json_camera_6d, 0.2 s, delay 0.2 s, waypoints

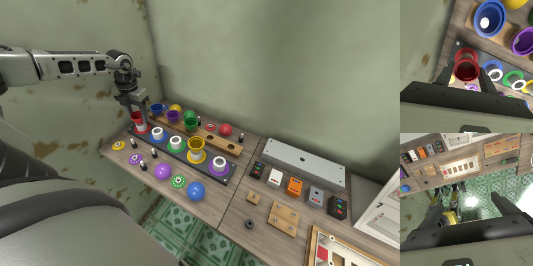R 378 114 32, 0 70 72, 84 39 -38, 110. L -242 -67 634, 0 70 72, 94 25 -25, 55. Base. Head 33 46. Camera 1314, 0 -70 -72
{"right": {"position": [0.378, 0.114, 0.032], "rotation": [0.547, -0.600, 0.584, 0.837, 0.392, -0.381], "gripper": 0.110}, "left": {"position": [-0.242, -0.067, 0.634], "rotation": [0.351, -0.670, 0.654, 0.936, 0.251, -0.245], "gripper": 0.055}, "base": [0.000, 0.000, 0.000], "head": [0.578, 0.798]}

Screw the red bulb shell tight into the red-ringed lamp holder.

{"right": {"position": [0.378, 0.114, 0.032], "rotation": [0.547, -0.600, 0.584, 0.837, 0.392, -0.382], "gripper": 0.110}, "left": {"position": [-0.242, -0.067, 0.634], "rotation": [0.363, -0.666, 0.652, 0.932, 0.260, -0.253], "gripper": 0.064}, "base": [-0.001, 0.000, 0.000], "head": [0.564, 0.796]}
